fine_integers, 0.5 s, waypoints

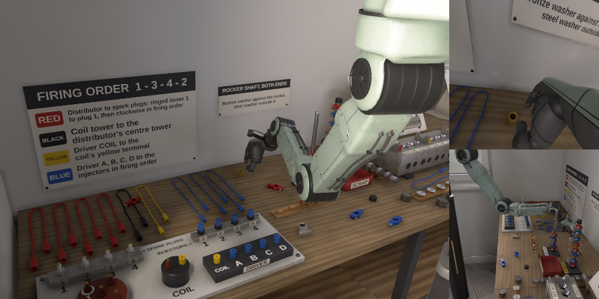R 647 -434 841, 25 23 -94, 68 -73 0, 20, tips 22 29 128, 23 84 130, 8 52 90, -13 48 80. Base. Camera -68 649 1501, 55 -72 -41, -79 -61 2
64750,-43441,84074,-27683,-10848,-4922,2015,2197,2876,12842,2258,8352,13036,763,5249,8963,-1327,4829,8002,0,0,0

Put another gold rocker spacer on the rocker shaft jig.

66549,-41810,80528,-27736,-10734,-4911,1261,2197,3376,12842,2268,7759,13040,760,5232,8991,-1326,4829,8012,-3,0,0
